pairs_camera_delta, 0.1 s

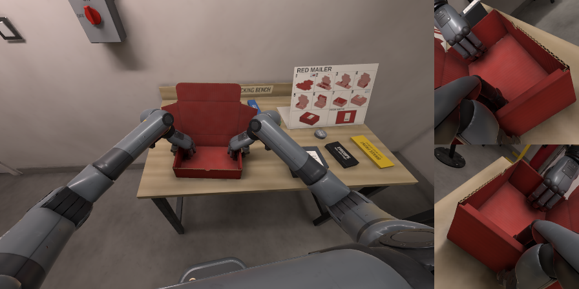R 98 56 734, 10 65 76, -99 3 11, 4, tips 17 39 121, 25 59 124, 6 60 123, -14 61 120. L -153 51 742, -14 63 76, -99 -7 -12, 27, tips 17 -24 124, 25 -66 124, 6 -69 125, -15 -69 120. Base. Head -10 50. Camera 620, 0 -65 -76

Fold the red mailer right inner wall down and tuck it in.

R: position x=-2 y=+0 z=+4 rotation rx=+0.0 ry=+0.1 rz=-0.2 grip=-4 thumb thumb_x=+5 thumb_y=+32 thumb_z=-18 index index_x=-1 index_y=-18 index_z=-7 middle middle_x=+0 middle_y=-10 middle_z=-4 ring ring_x=+0 ring_y=-3 ring_z=-1 | L: position x=-7 y=+11 z=+11 rotation rx=-0.4 ry=-1.1 rz=+0.7 grip=+2 thumb thumb_x=+1 thumb_y=-2 thumb_z=+0 index index_x=+1 index_y=-7 index_z=+2 middle middle_x=+0 middle_y=+0 middle_z=+1 ring ring_x=+0 ring_y=+0 ring_z=+0 | base forward=+0 left=+0 turn_left=+0.0 | head pan=+0.1 tilt=+0.0
